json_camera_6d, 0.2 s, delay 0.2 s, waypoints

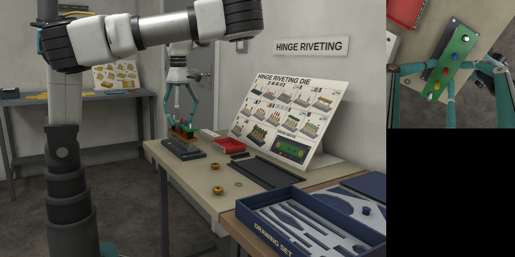R -50 -16 1009, 0 97 26, -89 12 -44, 45, tips 0 -35 199, 22 14 199, -21 14 199. Base. Camera 356, 0 -96 -27
{"arm": {"position": [-0.050, -0.016, 1.009], "rotation": [0.454, 0.231, -0.860, -0.891, 0.120, -0.438], "gripper": 0.045, "thumb": [0.000, -0.035, 0.199], "index": [0.022, 0.014, 0.199], "middle": [-0.021, 0.014, 0.199]}, "base": [0.000, 0.000, 0.000]}

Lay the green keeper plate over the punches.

{"arm": {"position": [-0.050, -0.016, 1.009], "rotation": [0.454, 0.238, -0.859, -0.891, 0.120, -0.438], "gripper": 0.055, "thumb": [0.000, -0.040, 0.199], "index": [0.030, 0.017, 0.199], "middle": [-0.028, 0.017, 0.199]}, "base": [0.000, 0.000, 0.000]}
